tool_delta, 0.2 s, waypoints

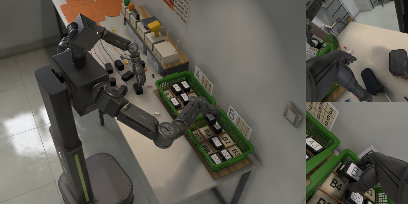R 332 1414 1212, 5 100 2, 90 -5 44, 41, tips 13 11 104, 17 65 105, 3 65 105, -11 65 102, -23 63 92. L -80 1470 1564, 0 100 0, -36 0 93, 81, tips 12 14 101, 18 -90 104, 3 -93 104, -10 -94 100, -24 -91 83. Base. Camera 2370, 1 73 68, 100 -1 0

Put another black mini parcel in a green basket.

R500500517501501499485t500519496i500489499m500496499r501498499l501499500 L500500520t500500500i500497498m500500500r500500500l500499500 B500500500
